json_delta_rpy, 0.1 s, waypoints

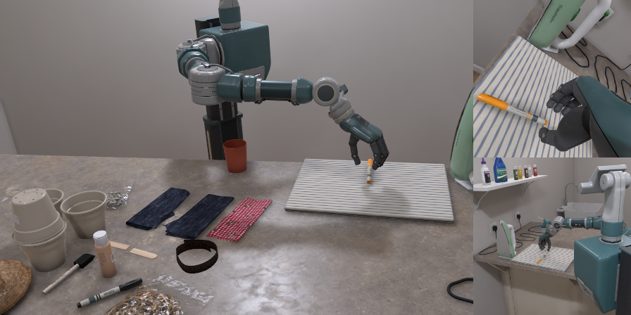R 690 30 982, 0 0 -100, 81 59 0, 34, tips 15 23 125, 21 71 125, 4 71 126, -12 72 122, -28 74 109. Camera 1572 -815 1558, -81 42 -41, 49 86 -10

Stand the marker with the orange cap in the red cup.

{"arm": {"position": {"x": -0.4, "y": 4.6, "z": -20.5}, "rotation": {"roll": -0.3, "pitch": 0.3, "yaw": -0.2}, "grip": 0.36, "thumb": {"thumb_x": -0.1, "thumb_y": -0.6, "thumb_z": 0.4}, "index": {"index_x": 0.0, "index_y": 0.2, "index_z": 0.0}, "middle": {"middle_x": 0.0, "middle_y": 0.2, "middle_z": 0.1}, "ring": {"ring_x": 0.0, "ring_y": -0.1, "ring_z": 0.0}, "little": {"little_x": 0.2, "little_y": 0.0, "little_z": 0.4}}}
